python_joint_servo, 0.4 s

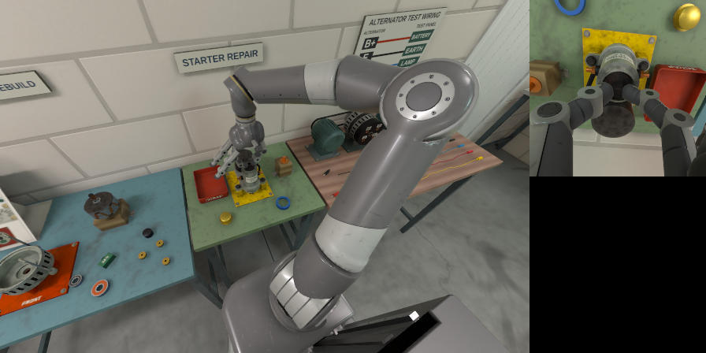R joints 78 35 90 113 -61 84 -85, 500 -61 186, 0 0 -100, 7 100 0, 9, tips 0 -18 176, 30 124 158, 0 15 178, -30 124 158. Torso joints 707. Camera 9 122 722, 58 -29 -76, -45 -89 0
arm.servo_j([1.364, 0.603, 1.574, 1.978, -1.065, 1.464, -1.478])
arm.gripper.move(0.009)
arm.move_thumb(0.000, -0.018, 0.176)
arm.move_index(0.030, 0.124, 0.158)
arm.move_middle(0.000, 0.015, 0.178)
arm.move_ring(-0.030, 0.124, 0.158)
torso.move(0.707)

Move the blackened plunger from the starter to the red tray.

arm.servo_j([1.398, 0.576, 1.623, 1.935, -1.048, 1.535, -1.535])
arm.gripper.move(0.000)
arm.move_thumb(0.000, -0.001, 0.168)
arm.move_index(0.030, 0.110, 0.168)
arm.move_middle(0.000, -0.012, 0.164)
arm.move_ring(-0.030, 0.110, 0.168)
